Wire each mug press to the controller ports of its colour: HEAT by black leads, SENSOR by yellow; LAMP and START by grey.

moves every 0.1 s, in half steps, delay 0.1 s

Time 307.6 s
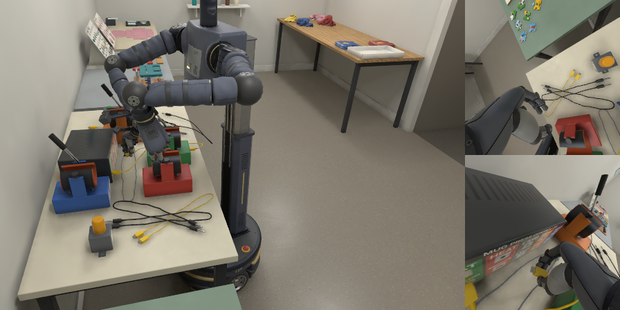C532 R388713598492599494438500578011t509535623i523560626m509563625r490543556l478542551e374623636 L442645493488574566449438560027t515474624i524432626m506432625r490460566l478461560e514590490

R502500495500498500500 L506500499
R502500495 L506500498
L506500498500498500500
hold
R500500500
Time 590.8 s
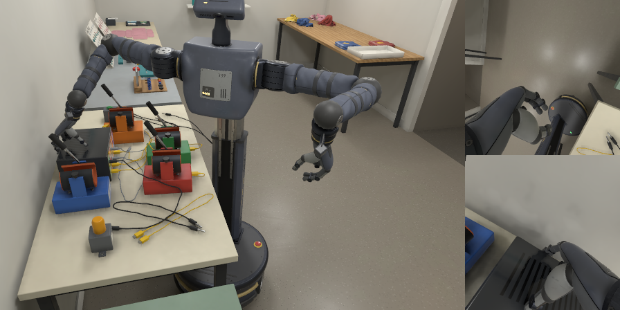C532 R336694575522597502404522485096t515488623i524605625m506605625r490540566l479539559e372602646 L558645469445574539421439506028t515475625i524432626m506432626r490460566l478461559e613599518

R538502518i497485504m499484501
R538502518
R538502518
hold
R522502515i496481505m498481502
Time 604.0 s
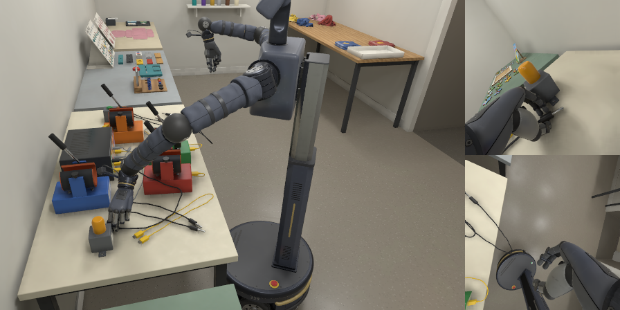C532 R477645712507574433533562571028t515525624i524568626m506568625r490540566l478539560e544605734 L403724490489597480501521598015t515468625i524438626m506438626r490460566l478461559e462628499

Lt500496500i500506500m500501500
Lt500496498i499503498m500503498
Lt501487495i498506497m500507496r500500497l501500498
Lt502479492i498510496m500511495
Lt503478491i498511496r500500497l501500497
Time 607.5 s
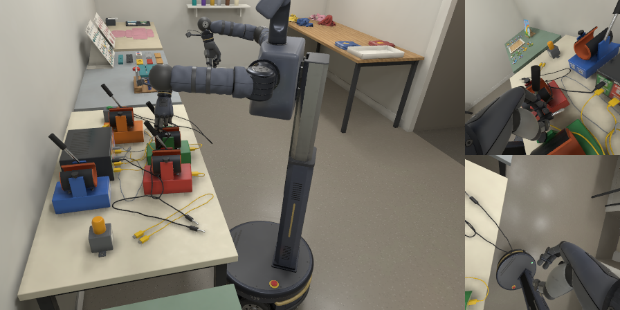C532 R476645711507574433533562571028t515525624i524568626m506568625r490540566l478539560e544605734 L434675590487599506485492598009t514465624i524441625m507440625r490457556l478458551e445601540

L619524507508496499500
L614542516506496499500
L607556526506494499500
L597566537506496499500
L587572545506496499500t501489495i498507498m499505498
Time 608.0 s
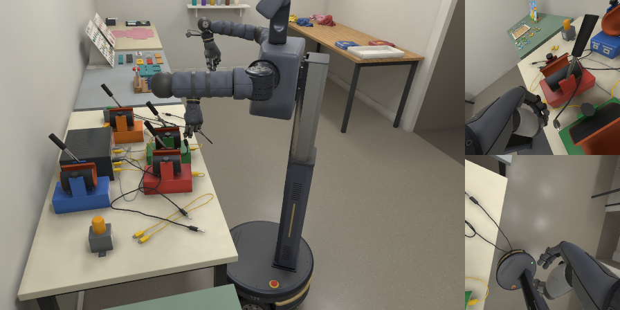C532 R476645711507574433533562571028t515525624i524568626m506568625r490540566l478539560e544605734 L461685595486598511481486597000t516454621i523446624m506447622r490457556l478458551e445609544

L580576553506496499500
L559564546506496499500t499506504i500501502m500499504r500503510l501503509
L527532523i501501501m501499503
Lt499503503i501503501m501501502
Lt500499499i500503499m500501499
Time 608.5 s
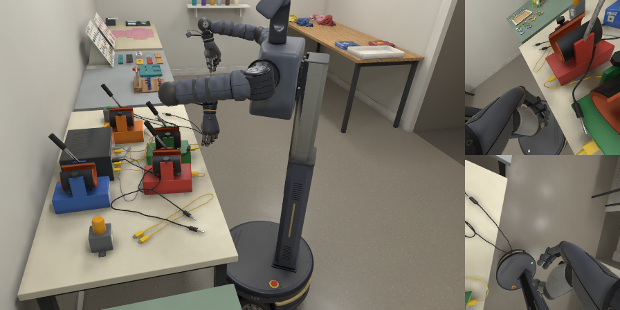C532 R476645712507574433533562571028t515525624i524568626m506568625r490540566l478539560e544605734 L475700605486598515479482596000t515459624i524447626m507447625r490460565l479461559e448622558

L499500498500504500500t500495498i499503499m500502499 B500500500
L497500499496514500500t500502499i500496499m500496499
L493498499493528499500t500512501i501488501m500488501
L490496498491542500500t500517501i502483501m500484501
L487496495487554501500i500487501
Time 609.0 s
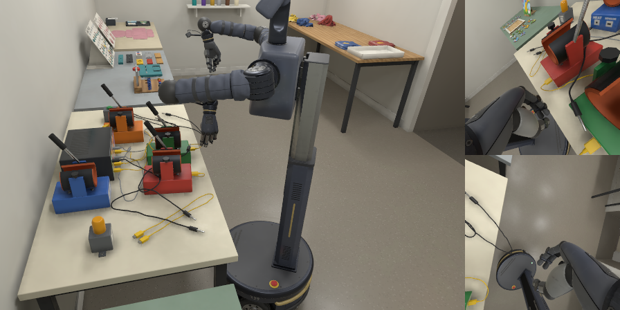C532 R476645712507574433533562571028t515525624i524568626m506568625r490540566l478539560e544605734 L474700605488598514493485599008t515464624i524441625m506440625r490460566l479461560e448621559

L486498493486560502500i499493500
L486496493486562504500
L486496493485562506500
L485496496485562506500
L485498496486562508500
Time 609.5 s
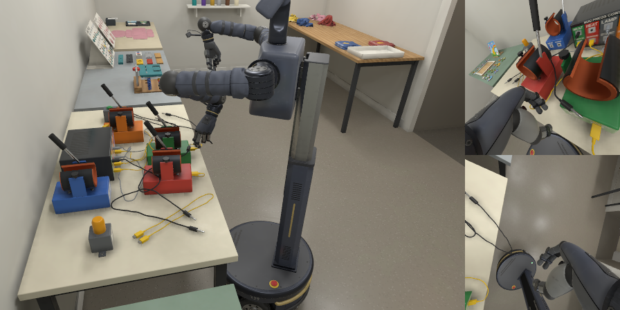C532 R476645711507574433533562571028t515525624i524568626m506568625r490540566l478539560e544605734 L471699603491599506548499588029t515475624i524431626m507431626r490460566l479461560e449615566

L486498493489562509500
L486496493490562511500e500474511
L484496494490562513500e497486499
L482498493493562514500e494492487
L480500494495560513500e492504471
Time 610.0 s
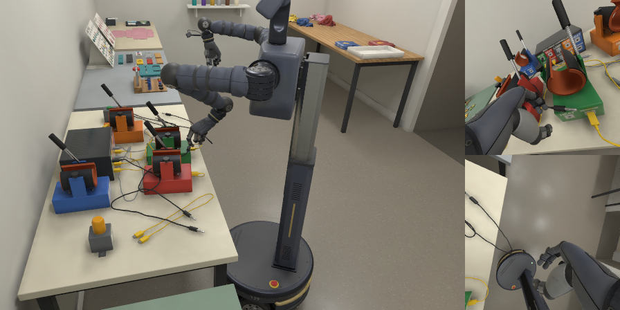C532 R476645711507574433533562571028t515525624i524568626m506568625r490540566l478539560e544605734 L466698601484599503588513546029t515475624i524431626m507431626r490460566l479461560e449609570

L480500494497558512500e490504461
L482502493498552512500e489506455
L485500496500538509500e489506455
L490500498501522506500e494510466
L496500500502510504500e497506482
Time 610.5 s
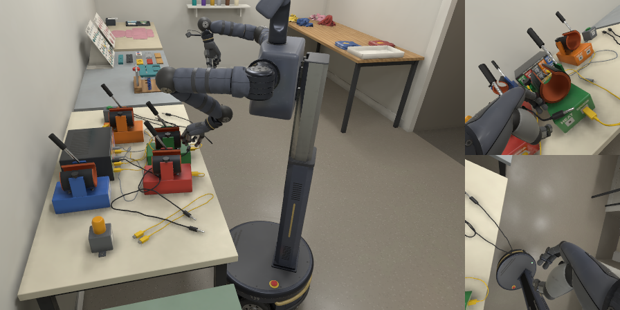C532 R476645711507574433533562571028t515525624i524568626m506568625r490540566l478539560e544605734 L461698600477597509597523503029t515475624i524431626m507431626r490460566l479461560e447610559

hold
L501500502500500500500
hold
hold
L498508510501498506500t500499500i500502500m500502500
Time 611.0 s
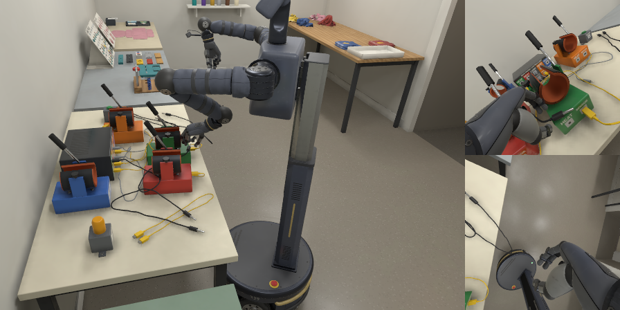C532 R476645711507574433533562571028t515525624i524568626m506568625r490540566l478539560e544605734 L461698600476597510597524500029t515475624i524431626m507431626r490460566l479461560e446610557

L494518520500498511500
L494524520500498509500
L494524516499498507500t500499500
L493522509
L493520505
